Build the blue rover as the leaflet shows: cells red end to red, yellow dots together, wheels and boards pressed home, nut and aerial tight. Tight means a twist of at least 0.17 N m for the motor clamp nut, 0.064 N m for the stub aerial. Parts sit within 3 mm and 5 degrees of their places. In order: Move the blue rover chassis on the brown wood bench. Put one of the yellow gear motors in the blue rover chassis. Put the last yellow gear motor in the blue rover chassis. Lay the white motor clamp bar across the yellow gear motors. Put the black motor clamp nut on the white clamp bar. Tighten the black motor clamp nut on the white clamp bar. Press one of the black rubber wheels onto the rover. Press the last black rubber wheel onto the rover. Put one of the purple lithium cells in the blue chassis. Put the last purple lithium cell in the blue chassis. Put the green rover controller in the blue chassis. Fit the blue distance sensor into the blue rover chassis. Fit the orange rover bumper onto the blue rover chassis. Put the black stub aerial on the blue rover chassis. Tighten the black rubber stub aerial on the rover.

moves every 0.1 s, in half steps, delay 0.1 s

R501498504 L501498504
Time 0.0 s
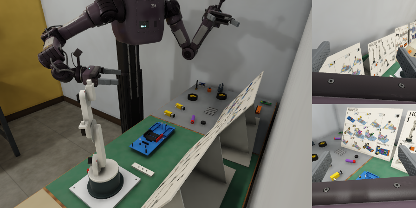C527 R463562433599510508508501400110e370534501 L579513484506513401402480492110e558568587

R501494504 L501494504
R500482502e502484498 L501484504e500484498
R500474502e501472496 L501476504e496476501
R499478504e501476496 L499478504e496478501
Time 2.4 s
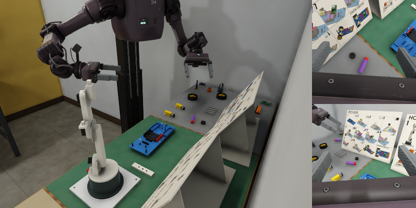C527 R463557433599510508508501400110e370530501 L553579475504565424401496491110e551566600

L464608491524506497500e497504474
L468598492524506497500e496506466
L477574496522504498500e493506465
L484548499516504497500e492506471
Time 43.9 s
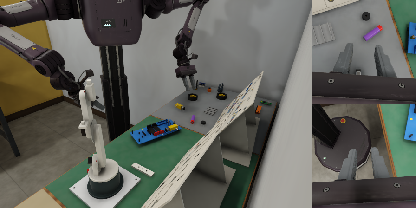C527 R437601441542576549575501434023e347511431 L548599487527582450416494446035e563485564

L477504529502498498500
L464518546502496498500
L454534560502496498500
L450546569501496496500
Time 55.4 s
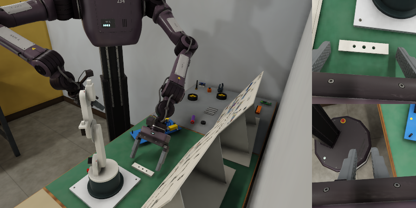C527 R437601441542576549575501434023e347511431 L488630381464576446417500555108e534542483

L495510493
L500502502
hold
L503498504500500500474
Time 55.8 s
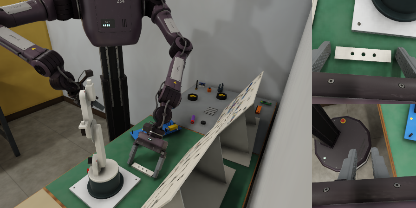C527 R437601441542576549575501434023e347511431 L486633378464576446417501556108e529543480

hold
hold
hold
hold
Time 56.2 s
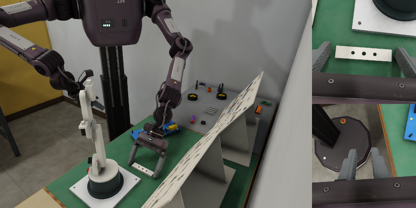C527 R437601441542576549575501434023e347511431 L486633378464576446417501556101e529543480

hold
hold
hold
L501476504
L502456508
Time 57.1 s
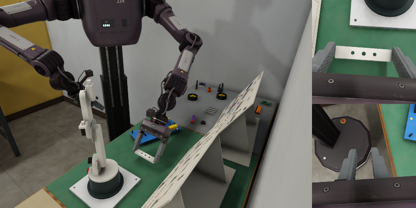C527 R437601441542576549575501434023e347511431 L490622387461577449421501561091e541539486

L540474604500518502500
L541478606500518502500
L541482606502518500500
L541486606502518500500
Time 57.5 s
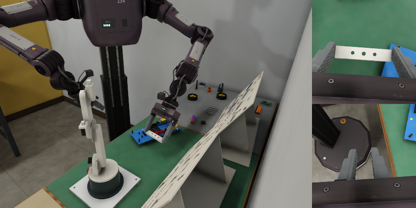C527 R437601441542576549575501434023e346511431 L499616410455577455430501571091e557533502

L541488606500518502500
L541492606500518502500
L540496602500518502500
L537500595500518502500
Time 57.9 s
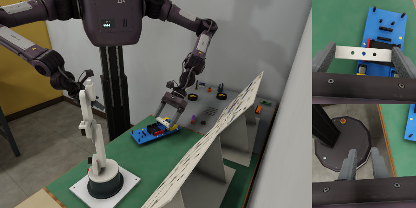C527 R437601441542576549575501434023e347511431 L508614433450577462440500580091e566525520

L526508570498516502500
L515514544498512502500
L506510521500506502500
hold
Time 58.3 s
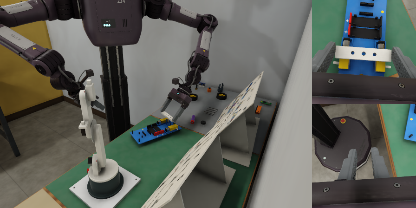C527 R437601441542576549575501434023e347511431 L513616446445576467448500586091e569520530

hold
hold
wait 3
L498500500
hold
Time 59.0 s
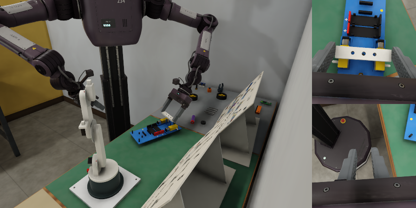C527 R437601441542576549575501434023e347511431 L513616446444576467449500586091e569520530

hold
hold
L498500502
L498504500500502498500
L500508500
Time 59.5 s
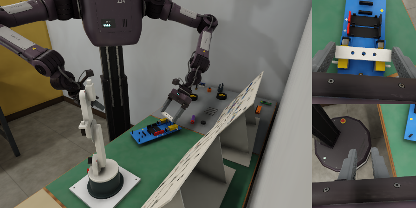C527 R437601441542576549575501434023e347511431 L513616446444576467449500586091e569520530

L500510500
L498510502
L498508502
L500508502
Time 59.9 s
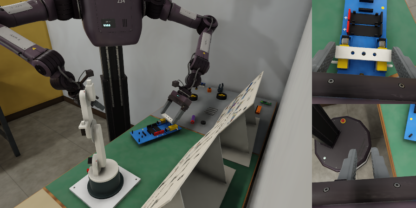C527 R437601441542576549575501434023e347511431 L513618446445577467449500586091e568521529

L500508502
L498508502
L498510502
L498510502
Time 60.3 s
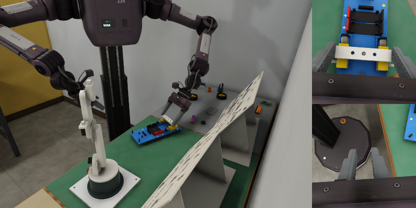C527 R437601441542576549575501434023e347511431 L513621446445577467449500586091e568522528

L498508502
L498508502
L498510502
hold
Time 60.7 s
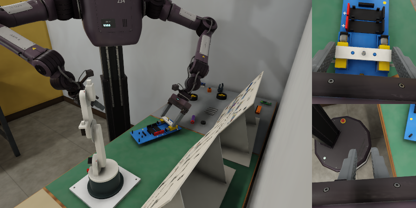C527 R437601441542576549575501434023e347511431 L513623446445577467449500586091e568524528

L500504502
hold
hold
L500502502
L498498502500500500510
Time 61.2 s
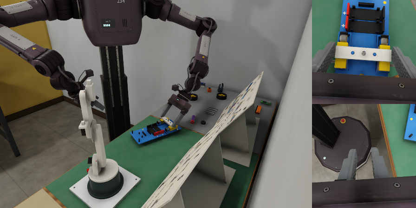C527 R437601441542576549575501434023e347511431 L513623446445576467449500586091e567524527

L498498502500500500507
hold
hold
hold
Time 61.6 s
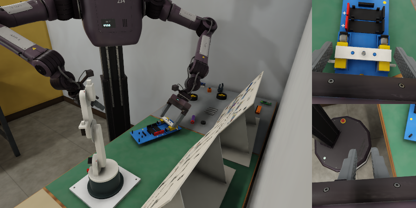C527 R437601441542576549575501434023e347511431 L513623446445576467449500586101e567524528

hold
L500498500
hold
hold
hold
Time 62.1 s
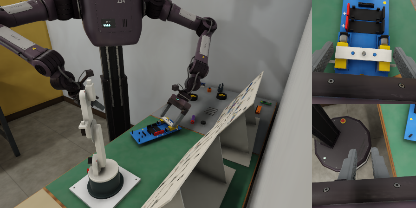C527 R437601441542576549575501434023e347511431 L513623446445576467449500586098e567524528

L498478502
L501458504502498500500
L515450505513488495500
L532454510525476491460
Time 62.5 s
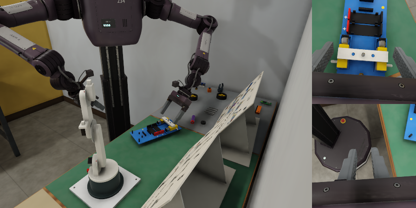C527 R437601441542576549575501434023e347511431 L513617446446577468448499585098e568522529

L558472517534466487460
L582492525540458484460
L597502530539452482500
L602508531537450481500
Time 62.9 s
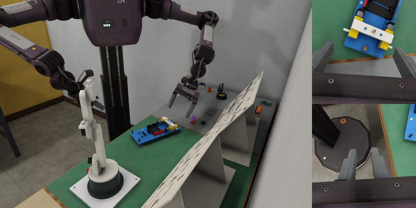C527 R437601441542576549575501434023e347511431 L528612450462590477425485565091e570516531

L602514531535450479460
L600518532532450476471
L593522529528450474500e499500476
L580524525524450475500
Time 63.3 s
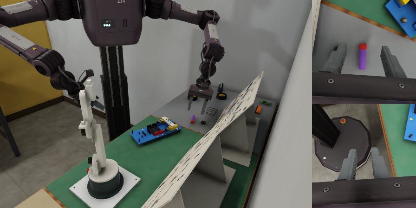C527 R437601441542576549575501434023e347511431 L551616457484598491404487527049e570515531

L554522516516462479500
L526518509511474484500
L509510506504486491500
hold
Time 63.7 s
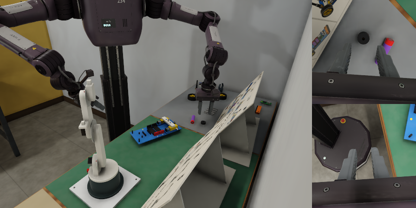C527 R437601441542576549575501434023e347511431 L562621460499600500400499500041e570516526

hold
hold
L498518500
L498536498502500498500
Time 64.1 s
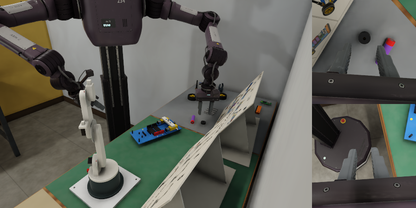C527 R437601441542576549575501434023e347510431 L562621460500600499400500499041e570516526

L496544499
L496544501
L498540502
L498532502
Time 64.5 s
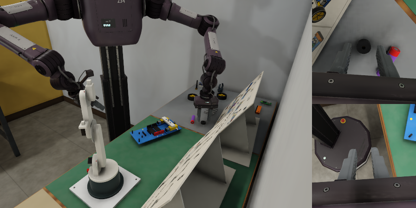C527 R437601441542576549575501434023e347511431 L561631460501600501400501499041e568521522

L498518502
hold
hold
L498498500500500500474
hold
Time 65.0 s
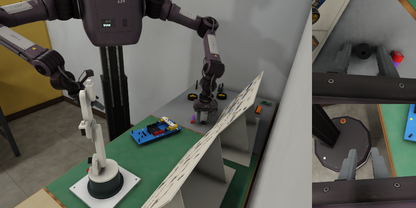C527 R437601441542576549575501434023e347510431 L561635460501600500400501499041e567523521

hold
L500498502
hold
hold
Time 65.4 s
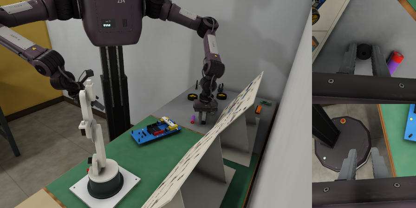C527 R437601441542576549575501434023e347510431 L561635460501600501400501499023e567523521

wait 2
R517500493498506500500 L498476502
R539502482498512502540 L494452501500496500500
R561518470498516502540 L468442492500476500500
R582534460496520503540 L440446485500452500500
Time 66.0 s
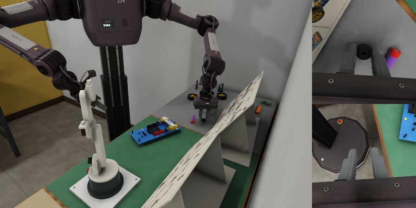C527 R442601439544577547572501431023e349512430 L561630460501600500400501498023e568521523

R592546458496520503540 L414454476500442500500
R592550458498520500540 L397462471500440500500
R588554461498520500540 L388470471500440500500
R581552466496518501540 L387476473500440500500e475524435
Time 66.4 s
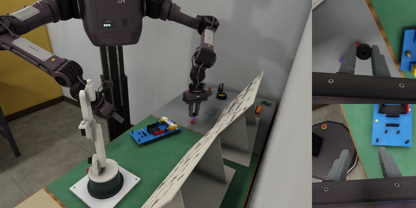C527 R461611430548578539561501421054e364520424 L544619455500600500409500458023e567522519

R563542480496514499540 L389482473500438500500e473512426
R541530490498512498527 L397490475500440500500e472500420
R518516497 L427500481500450500500e478494437
L459508490500466502500e485494462
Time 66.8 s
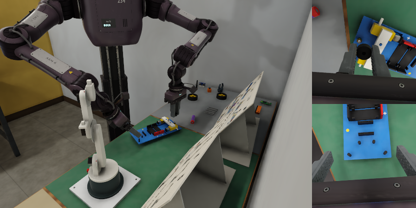C527 R476620424552579532552500415110e377527422 L520616448501600500437500422023e562525504

L483506497500482502500e493496483
hold
hold
R500500502
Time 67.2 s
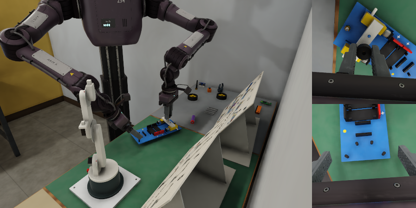C527 R476621424553579532551500414110e377528422 L515617447500600500451500413023e560524499

R500502502
R509514506
R519526513
R526532517
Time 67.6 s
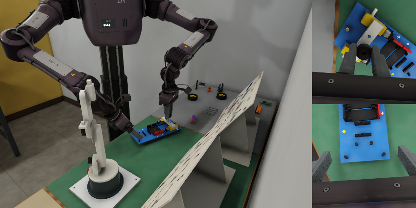C527 R477623424553579532551500414110e379529423 L515617447500600500451500413023e560524499

R526534517
R521532514500502500500
R516526511
R509512506
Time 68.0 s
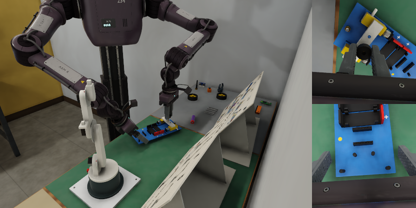C527 R483630428553579532551500414110e385533424 L515617447500600500450500413023e560524499

hold
R498498502
R498498502500500500475
hold
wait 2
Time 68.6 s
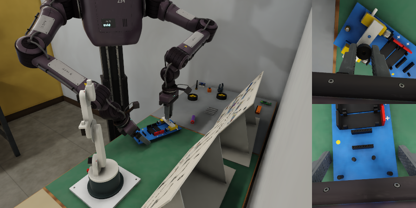C527 R484632429553579532551500414110e387535424 L515617447500600500450500413023e560524499

hold
hold
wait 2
L498500502
L500504502498498498500
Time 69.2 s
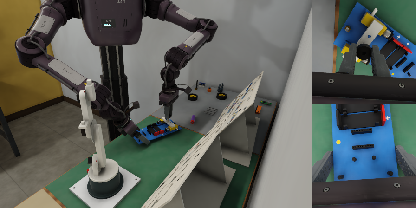C527 R484632429553579532551500414100e387535424 L515617447500600500450500413023e560524499

L500508502
L500508502
L500508502
L498508502
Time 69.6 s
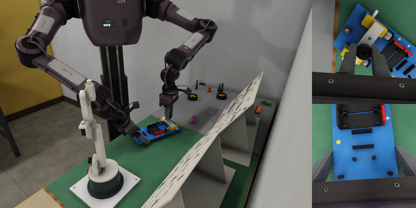C527 R484632429553579532551500414100e387535424 L515619447500600499451500413023e560524500

L498508502
L498508502
L498508502
L498506502
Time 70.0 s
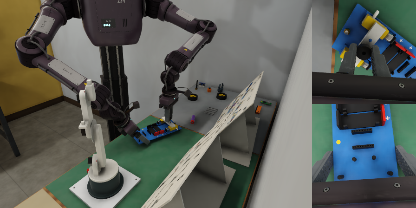C527 R484632429553579532551500414100e387535424 L515621447500600499451500413023e560525500

L498504502
hold
hold
L498504502500514500500
L498504502500536500500
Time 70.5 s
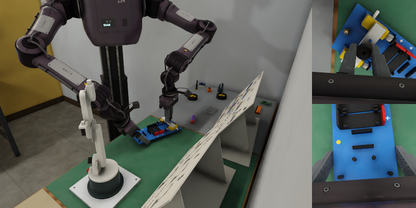C527 R484632429553579532551500414100e387535425 L515621447500600500450500413023e559526500

L498504502500566500500
L498504502500594500500
L500504502500606500500
L500504502500608498500
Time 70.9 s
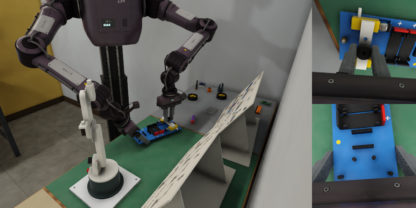C527 R484632429553579532551500414100e387535424 L515621447500600500411500453023e560524498

L500504502500608498500e498478480
L500504502500608500500
L500504502500608500500
L500504502500608498500
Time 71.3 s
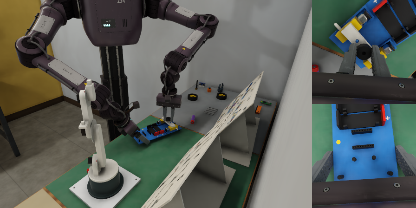C527 R484632429553579532551500414100e387535424 L515621447500600500406500533023e560519496

L500504502500608500500
L502504502500608500500
L502504502500608498500
L502504502500608498500
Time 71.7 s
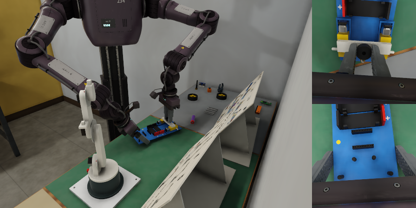C527 R484632429553579531551500414100e387535424 L515621447499600500460500592023e560515493

L502504502500608500500e494474481
L502504502500600500500
L502504500498562498500
L502504500498522498500
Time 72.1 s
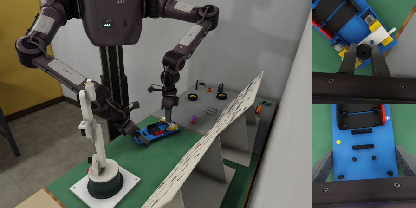C527 R484632429553579531551500414100e387535424 L515621447499600500533500594023e559509489

hold
hold
L502500500
L502494500500500500510
L502494500500500500508
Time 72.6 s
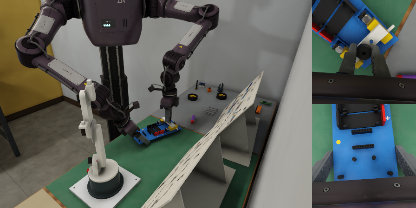C527 R484632429553579531551500414100e387535424 L515621447499600500537500593023e559509489

hold
hold
hold
hold
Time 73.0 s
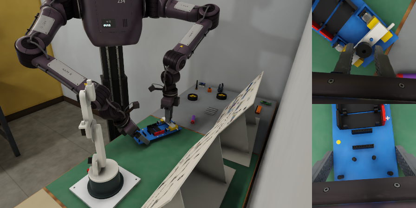C527 R484632428553579531551500414100e387535424 L515621447499600500537500593031e559508489

L498498502500492500500
L498500502500454500500
L498500502500414500500
L498498502500396500500
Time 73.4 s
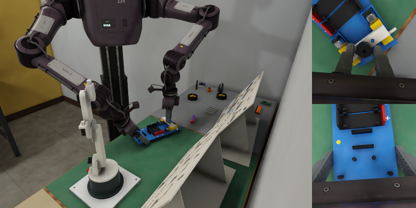C527 R484632429553579532551500414100e387535424 L515621447499600500513500599031e559509490

L498498502500392500500
L498500502500390500500
L498500500500390498500
L498498502500392500500e499516506
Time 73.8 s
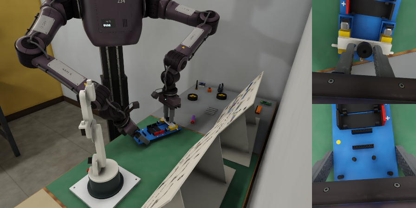C527 R484632429553579532551500414100e387535424 L515621447499600500435500576031e560515494

L500498502500392500500
L500498502500392500500
L498498500500392500500
L498500502500392500500
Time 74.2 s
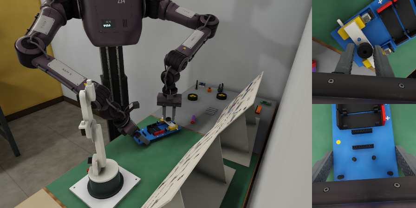C527 R484632429553579532551500414100e387535424 L515621447500600500400500504031e560519496

L498500502500392498500
L498500502500392498500
L498498500500390500500
L500498500500390500500e495516505
